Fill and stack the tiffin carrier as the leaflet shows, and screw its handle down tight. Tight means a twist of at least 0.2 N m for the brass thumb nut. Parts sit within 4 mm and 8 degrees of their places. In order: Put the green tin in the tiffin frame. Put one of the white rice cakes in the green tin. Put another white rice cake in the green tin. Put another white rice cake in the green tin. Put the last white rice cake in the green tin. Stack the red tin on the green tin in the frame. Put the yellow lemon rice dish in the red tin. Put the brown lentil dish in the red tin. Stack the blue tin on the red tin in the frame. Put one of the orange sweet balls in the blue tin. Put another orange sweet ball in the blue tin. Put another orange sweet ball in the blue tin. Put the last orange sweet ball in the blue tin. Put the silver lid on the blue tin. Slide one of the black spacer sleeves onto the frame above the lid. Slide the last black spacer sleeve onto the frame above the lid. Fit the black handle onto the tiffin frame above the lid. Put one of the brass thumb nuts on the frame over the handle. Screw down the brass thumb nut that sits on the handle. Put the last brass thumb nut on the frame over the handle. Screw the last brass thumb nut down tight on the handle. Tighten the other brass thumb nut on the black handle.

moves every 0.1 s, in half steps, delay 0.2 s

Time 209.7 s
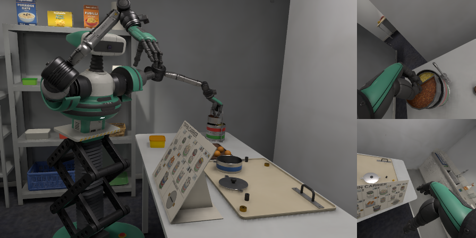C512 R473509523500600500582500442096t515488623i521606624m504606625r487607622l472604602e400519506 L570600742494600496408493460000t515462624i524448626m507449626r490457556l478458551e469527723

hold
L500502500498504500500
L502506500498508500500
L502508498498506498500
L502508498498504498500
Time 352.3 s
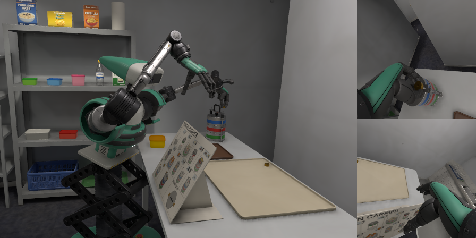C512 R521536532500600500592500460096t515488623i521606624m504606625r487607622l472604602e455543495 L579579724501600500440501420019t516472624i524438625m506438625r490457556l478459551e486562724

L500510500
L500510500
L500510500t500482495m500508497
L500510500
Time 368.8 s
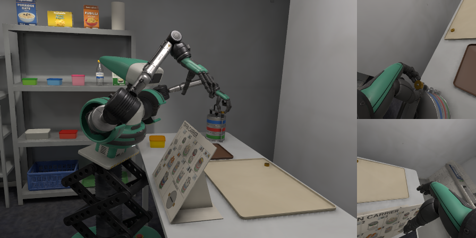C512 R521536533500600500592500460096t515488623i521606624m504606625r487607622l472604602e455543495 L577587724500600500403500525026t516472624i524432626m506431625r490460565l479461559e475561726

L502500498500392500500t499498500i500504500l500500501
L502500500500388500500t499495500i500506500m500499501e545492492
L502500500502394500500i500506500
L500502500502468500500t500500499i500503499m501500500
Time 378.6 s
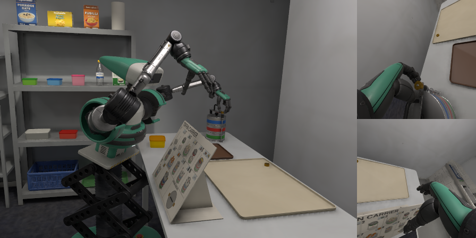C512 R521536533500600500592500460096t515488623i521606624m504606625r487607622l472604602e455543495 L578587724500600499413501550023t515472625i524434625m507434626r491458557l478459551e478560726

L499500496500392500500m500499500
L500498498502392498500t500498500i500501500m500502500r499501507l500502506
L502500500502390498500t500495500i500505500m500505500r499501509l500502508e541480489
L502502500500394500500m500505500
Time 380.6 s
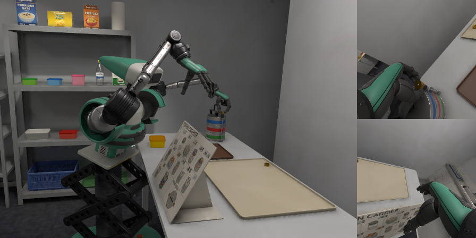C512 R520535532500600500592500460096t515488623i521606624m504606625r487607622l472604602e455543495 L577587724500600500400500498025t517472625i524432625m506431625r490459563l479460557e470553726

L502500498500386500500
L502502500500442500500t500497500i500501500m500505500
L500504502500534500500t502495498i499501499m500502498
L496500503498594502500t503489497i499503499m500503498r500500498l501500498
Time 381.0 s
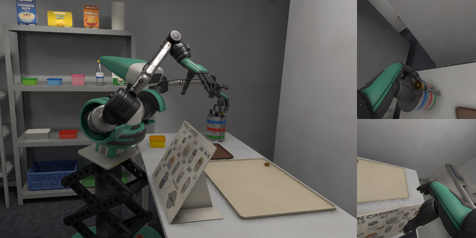C512 R520535532500600500592500460096t515488623i521606624m504606625r487607622l472604602e455543495 L578587724501600499431500427021t514470625i524434626m506434626r490459565l478461559e476547723

L496500503500608500500t502485496i499506499m500504498r500500497
L498500502500606498500t500487496i499507498m500506498l501500497
L500500502498604500500t499488496r500500497
L502500502498606500500t499491497i500506498m500505498
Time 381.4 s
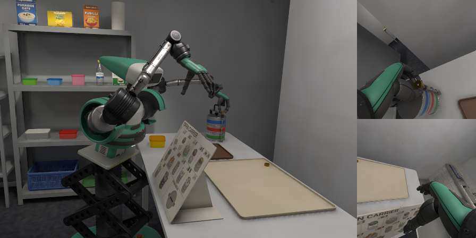C512 R520535532500600500592500460096t515488623i521606624m504606625r487607622l472604602e455543495 L577587724500600500406500467020t517468624i523434626m506434625r490459564l479461558e470549724

L502498502498612500500t500497500i500502500m500501500r500500501l500500501
L502496500498602498500t501500500i500499500m500499500
L500498498498522498500t500501500i499498500m500498500
L500498498500434500500t499501499i500497500m500497500
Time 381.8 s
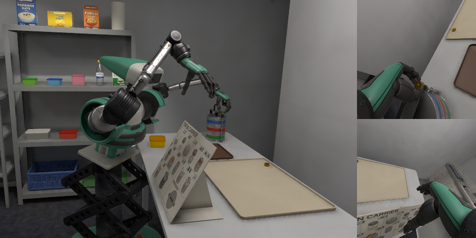C512 R521535532500600500592500460096t515488623i521606624m504606625r487607622l472604602e455543495 L578587724500600500410500543020t517469624i524434625m506434625r490460562l479461556e476559726

L495498497500396502500t499500499i500497500m500497500e432460503
L497498496500394500500t500501500i500498500m500499500
L502500498500394498500t500503500i500500501m500501500
L502500498500396498500i500501500r500500501l500500501
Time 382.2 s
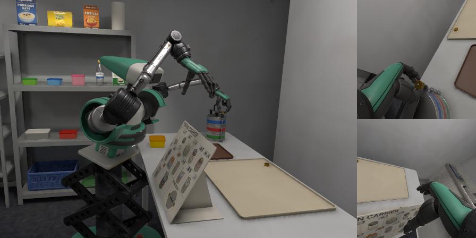C512 R520535532500600500592500460096t515488623i521606624m504606625r487607622l472604602e455543495 L577587724500600499401500512026t517472624i524431625m506431625r490460563l479461557e470553725

L500500498500394500500t498496500i500505500m500504500r500500503l500500502e528466487
L502500500500386500500t499496500i500507499m500504500
L502500500502424500500t499496500i500506500m500502500
L500502500500516500500t500499500i500502500
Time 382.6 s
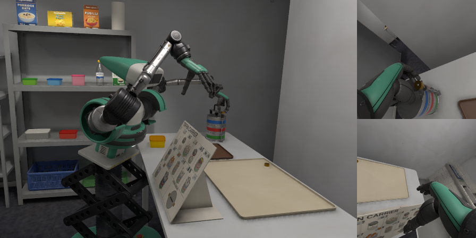C512 R521535532500600500592500460096t515488623i521606624m504606625r487607622l472604602e455543495 L577587724500600499415500447026t516473624i524432626m506433625r490460565l479461558e471546723

L496500501498586502500t501493498i499502499m500503499r500500499l500500499
L494498503500608500500t501489497i499504498m500505498r500500497l501500497
L498500502500608498500t501488497i499506498m500506498
L500500502498606498500i499508498r500500497l501499497
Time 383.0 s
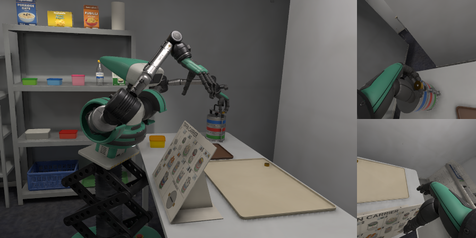C512 R521536532500600500592500460096t515488623i521606624m504606625r487607622l472604602e455543495 L578588724500600499417499445021t515471624i524435626m506434625r490460566l479461559e472546723

L500498502498604500500m500507498r500500497
L500498502500604500500r500500497l500500498
L500498500500602498500m500506498r500500497l500500498
L500498498498570498500
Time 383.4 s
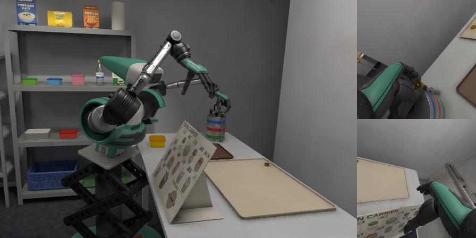C512 R521536532500600500592500460096t515488623i521606624m504606625r487607622l472604602e455543495 L578587724500600499402500519019t516469624i524435625m506435625r490460562l479460555e472555726

L500498498498530500500t499489497r500499497l500499498
hold
hold
L500496500502496500500t500492498i499504499m500504499l500499499
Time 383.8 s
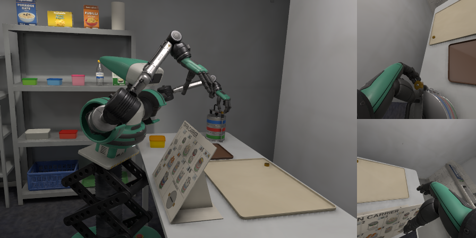C512 R521536533500600500592500460096t515488623i521606624m504606625r487607622l472604602e455543495 L578587724500600499423501564019t516470624i524435625m506435625r490459559l479460553e483561725

L500496500502484500500t500497499i500502499m500502499
L500496500500446500500t501500500i500499500m500499500l500500501
L498496500500410500500t500501500r500500501l500501501
L498496498500396498500t501501500i500498500m500498500
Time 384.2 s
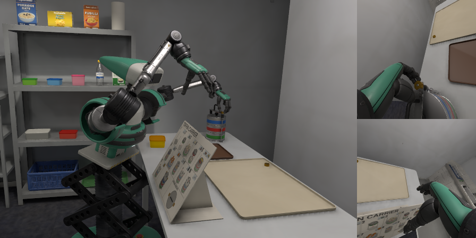C512 R521536533500600500592500460096t515488623i521606624m504606625r487607622l472604602e455543495 L578587724500600499420500561020t515470624i524435625m506435625r490459557l478459552e482561725

L497498496500396498500t501502500i500498500m500498500e458452493
L500500498500396500500i500498500m500498500
L502500498502398500500t499499500i500501500m501501500r500501502l501501502
L502500498502394500500t499494500i500506500m501505500r500501508l501501507
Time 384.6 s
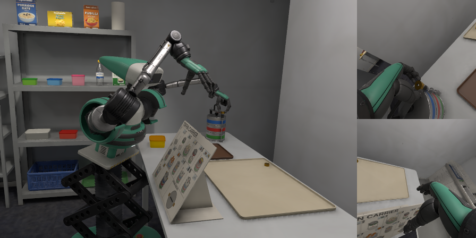C512 R520535532500600500592500460096t515488623i521606624m504606625r487607622l472604602e455543495 L577587724500600499400500495025t516472625i524433625m506433625r490459558l478460553e469551725

L502500500500390498500m500505500e559488488
L500502500500446498500t500495500i500501500m500501500
L498502500500538500500t502495498i499502499m500503498
L496502503500596502500t503490497i499504499m500505498r500499498l500500498
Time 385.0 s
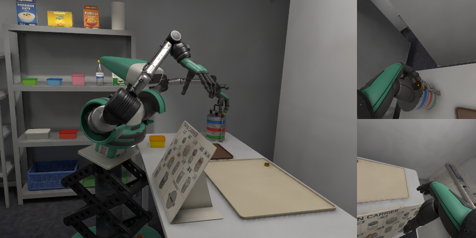C512 R521535532500600500592500460096t515488623i521606624m504606625r487607622l472604602e455543495 L578587724501600499437500423021t514471625i524435626m506434626r490460565l479461559e476545722

L496500503500608500500t502487496i499507498m500508497r500500497
L500500502500606500500t500488497i499508498l501500497
L500500502500606500500t499488497r500500497
L500500502498606500500t499491497i499506498m500505498
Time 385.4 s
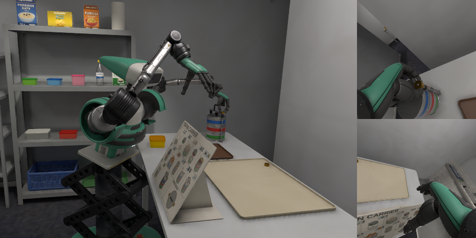C512 R520535533500600500592500460096t515488623i521606624m504606625r487607622l472604602e455543495 L577587724500600500406500466020t517469624i524435626m506434625r490459564l479461558e469547724

L500498502498610500500t500497499i500501500m500501500r500500501l500500501
L502498500498602500500t501500500i500499500m500499500
L500498500500522498500t500501500i500498500m500498500
L500498498500434500500t500501500i500497500m500497500
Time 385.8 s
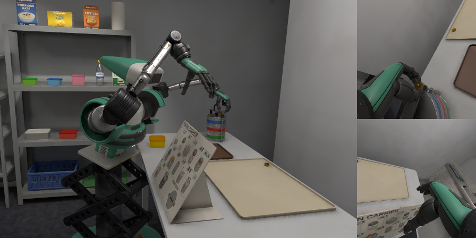C512 R521536532500600500592500460096t515488623i521606624m504606625r487607622l472604602e455543495 L578587724500600499409500543020t516470624i525435626m507434625r491460562l479461556e476558726

L496496499500396500500t499500499i500497500m500497500
L497498496500394498500t500501500i500498500m500499500e448450494
L500500498502394500500t500502500l500500501
L502500498502396500500t499502500i499500500r500500501
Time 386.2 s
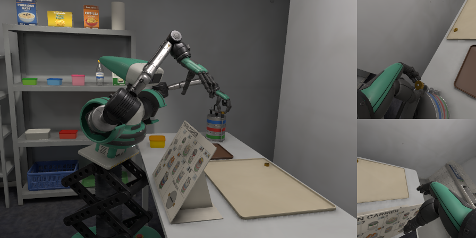C512 R521535532500600500592500460096t515488623i521606624m504606625r487607622l472604602e455543495 L578587724500600499402500521025t517472624i525432626m507431625r491460564l479461557e472555726

L502498498502394498500t498495500i499506500m500505500r499500502l500500502
L502500498502386498500t499495500e555480487
L502500500500426500500t499495500i500507500m500505500
L500502500500516500500t501498499i499503499m500503499
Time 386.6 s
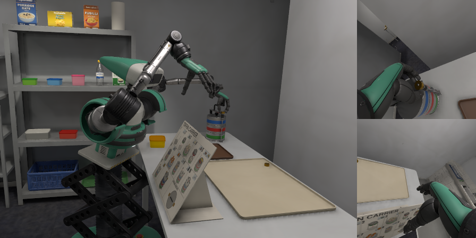C512 R521536532500600500592500460096t515488623i521606624m504606625r487607622l472604602e455543495 L577587724500600499415500447025t516473624i524432626m507433625r490460565l479461559e471544722

L498502500500586502500t502492498i499504499m499505498r500500499l500500499
L496500503500608500500t502487496i499505498m499506497r500500497l500500497
L498500502500608500500t500487496i499507498l501500497
L498500502500606500500r500500497
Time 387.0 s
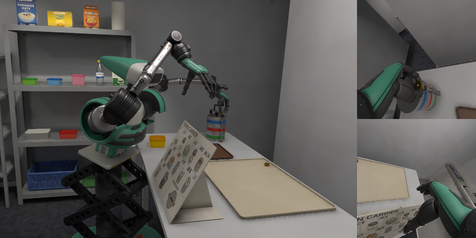C512 R521536532500600500592500460096t515488623i521606624m504606625r487607622l472604602e455543495 L578588724500600499417500445021t516471624i524435626m506434626r490460565l479461559e472545723

L500500502498606498500t498491497i499506498l501500498
L500498502498610498500t499496499i500503499m500502499r500500499l500500499
L500496500500610498500t501500500i500499500m500499500r500500501l500500501
L502496500500542498500t500501500i500499500m500499500
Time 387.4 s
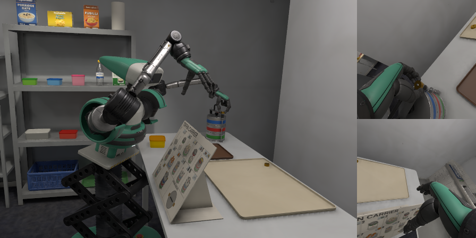C512 R521536532500600500592500460096t515488623i521606624m504606625r487607622l472604602e455543495 L578587724500600499402500519020t517469624i524435626m506435625r490460562l479461556e472554726

L500498498500448500500t500501500i500498500m500498500l500500501
L496496499500398502500t499501500i500497500m500497500
L495496497500392500500m500499500
L502500498500396498500e470446489
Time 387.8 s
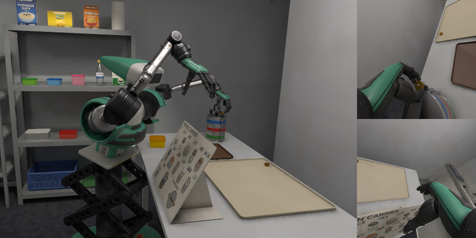C512 R521536533500600500592500460096t515488623i521606624m504606625r487607622l472604602e455543495 L578587724500600500406500534024t517472624i524433626m506433625r490460563l478461557e473555726

L504500497500396498500i500499500r500500501
L502500498500394498500t498496500i500505500m501503500r500500503l500500503
L500500498502388500500t498495500i500506500m501504500
L500500500502412500500i500507500m500505500
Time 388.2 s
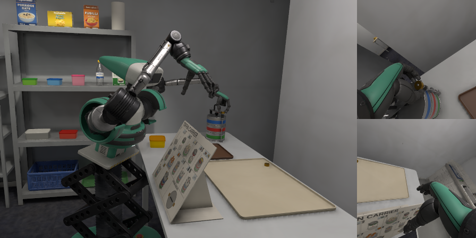C512 R521536532500600500592500460096t515488623i521606624m504606625r487607622l472604602e455543495 L578587724500600499409500459026t517473624i524431626m506433625r490460563l478461557e471544723

L502502500500496500500t501497499i499503499m500502499l501500500
L498502500500576502500t502492497i499504498m500504498r500499498l501500498
L496500503500606500500t502487496i499505498m500505498r500500497
L496498503500608498500r500500497l501500497
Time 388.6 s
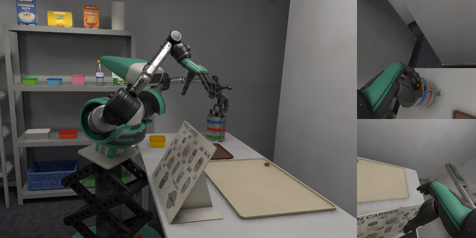C512 R521536532500600500592500460096t515488623i521606624m504606625r487607622l472604602e455543495 L578588724500600499425499434021t516471625i524436626m506434625r490460566l479461559e472543722

L500498502498606500500i499507498m500506498r500500497
L500500502498604500500r500500497l501500498
L500498502500604498500t499489497r500500497l500500498
L500498500500604498500r500500497l500500498
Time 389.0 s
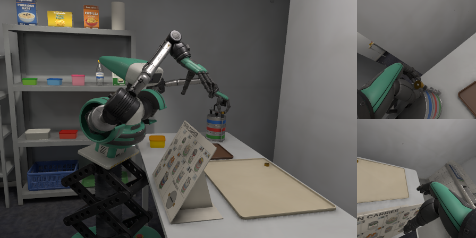C512 R521535532500600500592500460096t515488623i521606624m504606625r487607622l472604602e455543495 L578587724500600499400500496020t517469624i524435626m506434625r490460562l479461556e469550725

L502498500498578500500
L502498498498538500500r500499498l500499498
L500498498
hold
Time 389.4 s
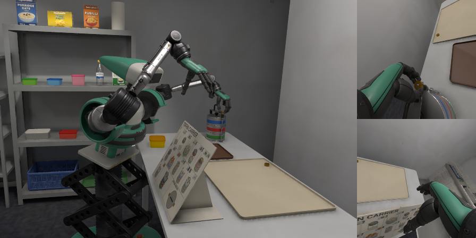C512 R521535533500600500592500460096t515488623i521606624m504606625r487607622l472604602e455543495 L578587724500600499420501561020t517470624i524435625m506435625r490460559l479461554e481560725

Lt498488497i499505499r500499498l500499498
hold
hold
L502498498t499488496r499498499
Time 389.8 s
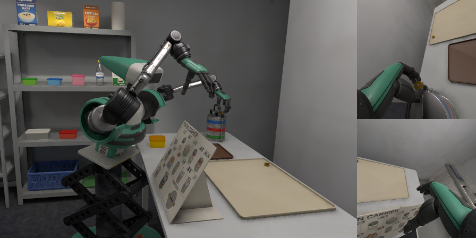C512 R521535533500600500592500460096t515488623i521606624m504606625r487607622l472604602e455543495 L578587724500600499423501564020t517470624i524436625m506435625r490459557l478459552e482560725

Lt499492498i499503499m500503499
Lt499491497
Lt499489497i499504499m500504498
Lt499488497
Lt500491498i499503499m500503499
L500496498500496500500t500497500i500501500m500501500
L500494498500482500500t500501500i500499500m500499500
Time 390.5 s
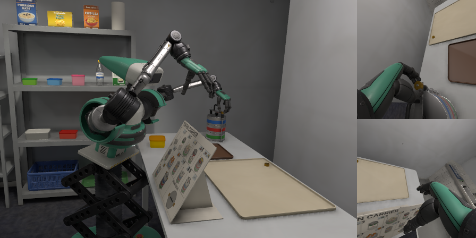C512 R521535533500600500592500460096t515488623i521606624m504606625r487607622l472604602e455543495 L578587724500600499423501564020t516471624i524436625m506435625r490457556l478459551e483560725

L500496498500444500500t500501500i500498500m500498500
L500498498502408500500t500501499i500497500m500498500
L498498498502396500500t500501499m500498500
L498498498500396498500t500501500e460448491
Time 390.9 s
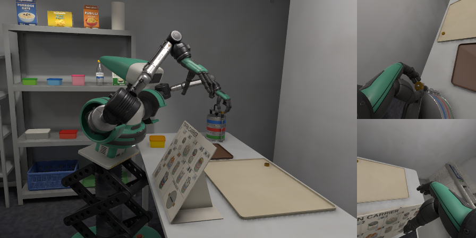C512 R521536533500600500592500460096t515488623i521606624m504606625r487607622l472604602e455543495 L578587724500600499408500540024t516473625i524434625m506434625r490457556l478459551e478558725

L500498498500396498500i500499500r500501502l500501501
L502498498500396498500t499500500i500502500r500502507l501502506
L502500498502394500500t499495500i500506500r500502510l501502509
L502502498502394500500
